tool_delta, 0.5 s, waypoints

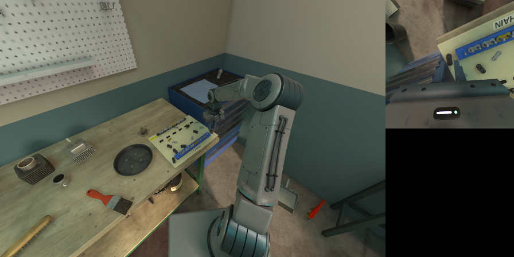R 116 585 614, -1 100 0, -91 -1 -41, 20. Base. Camera 643, 0 70 72, 100 0 0

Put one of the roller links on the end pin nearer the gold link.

R499498527501500497500 B500500500
